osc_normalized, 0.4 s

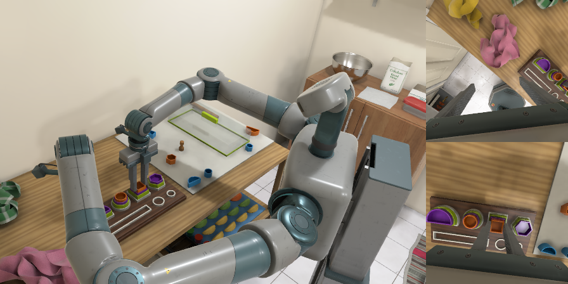R 610 -1 73, 0 0 -100, -36 -93 0, 35. L 553 369 226, -1 0 -100, 48 -88 0, 128. Base. Camera 86 917 1023, 23 -78 -58, -93 -36 11

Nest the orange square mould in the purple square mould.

[0.006, -0.001, -0.018, 0.000, 0.000, 0.000, 1.00, 0.000, 0.000, 0.000, 0.000, 0.000, 0.000, -1.00, 0.000, 0.000, 0.000]
